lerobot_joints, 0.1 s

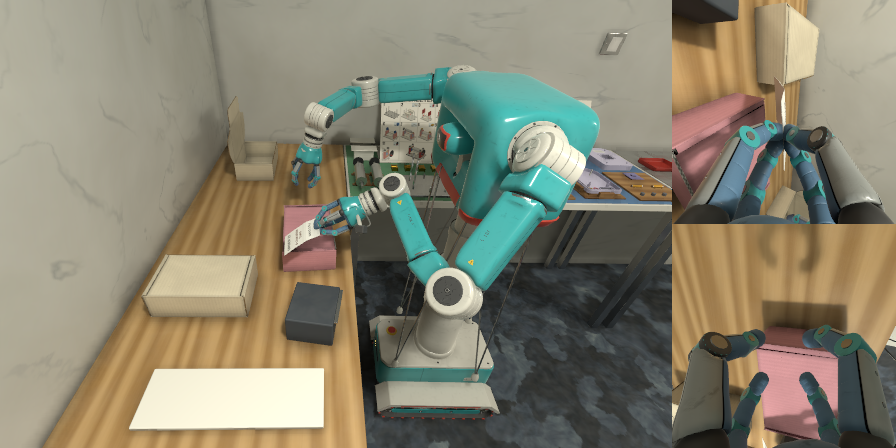R joints 76 32 -69 82 69 -82 -76, 548 -96 154, 24 2 -97, -76 63 -17, 50, tips 0 -32 123, 31 0 123, 0 31 123, -31 0 123. L joints 30 33 -49 126 -13 -92 -68, 485 178 169, 88 9 -47, 25 74 62, 0, tips 0 6 123, 7 0 123, 0 -7 123, -7 0 122. Torso joints 489. Base. Camera 454 892 692, -1 -81 -59, -100 0 3
{"right_j1.pos": 76.3, "right_j2.pos": 31.6, "right_j3.pos": -69.4, "right_j4.pos": 82.0, "right_j5.pos": 69.0, "right_j6.pos": -81.8, "right_j7.pos": -76.2, "right_grip.pos": 39, "right_thumb_x.pos": 0.0, "right_thumb_y.pos": -31.7, "right_thumb_z.pos": 123.5, "right_index_x.pos": 31.4, "right_index_y.pos": 0.0, "right_index_z.pos": 123.1, "right_middle_x.pos": 0.0, "right_middle_y.pos": 31.2, "right_middle_z.pos": 123.2, "right_ring_x.pos": -31.0, "right_ring_y.pos": 0.0, "right_ring_z.pos": 122.9, "left_j1.pos": 30.4, "left_j2.pos": 33.0, "left_j3.pos": -49.2, "left_j4.pos": 126.5, "left_j5.pos": -12.7, "left_j6.pos": -91.8, "left_j7.pos": -68.0, "left_grip.pos": 0, "left_thumb_x.pos": 0.0, "left_thumb_y.pos": 5.6, "left_thumb_z.pos": 123.2, "left_index_x.pos": 6.8, "left_index_y.pos": 0.0, "left_index_z.pos": 123.0, "left_middle_x.pos": 0.0, "left_middle_y.pos": -6.5, "left_middle_z.pos": 122.9, "left_ring_x.pos": -6.5, "left_ring_y.pos": 0.0, "left_ring_z.pos": 122.3, "t1.pos": 489.3, "forward.pos": 0.0, "left.pos": 0.0, "turn_left.pos": 0.0}

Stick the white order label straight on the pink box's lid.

{"right_j1.pos": 76.2, "right_j2.pos": 31.6, "right_j3.pos": -69.4, "right_j4.pos": 82.0, "right_j5.pos": 69.0, "right_j6.pos": -81.8, "right_j7.pos": -76.2, "right_grip.pos": 40, "right_thumb_x.pos": 0.0, "right_thumb_y.pos": -32.0, "right_thumb_z.pos": 123.5, "right_index_x.pos": 32.5, "right_index_y.pos": 0.0, "right_index_z.pos": 123.5, "right_middle_x.pos": 0.0, "right_middle_y.pos": 31.9, "right_middle_z.pos": 123.6, "right_ring_x.pos": -31.1, "right_ring_y.pos": 0.0, "right_ring_z.pos": 123.0, "left_j1.pos": 35.0, "left_j2.pos": 23.9, "left_j3.pos": -53.0, "left_j4.pos": 119.1, "left_j5.pos": -16.3, "left_j6.pos": -94.7, "left_j7.pos": -67.5, "left_grip.pos": 0, "left_thumb_x.pos": 0.0, "left_thumb_y.pos": -9.4, "left_thumb_z.pos": 114.0, "left_index_x.pos": -11.2, "left_index_y.pos": 1.0, "left_index_z.pos": 111.8, "left_middle_x.pos": 0.0, "left_middle_y.pos": 11.4, "left_middle_z.pos": 110.8, "left_ring_x.pos": 11.3, "left_ring_y.pos": 0.0, "left_ring_z.pos": 109.7, "t1.pos": 489.3, "forward.pos": -0.1, "left.pos": 0.0, "turn_left.pos": 0.0}
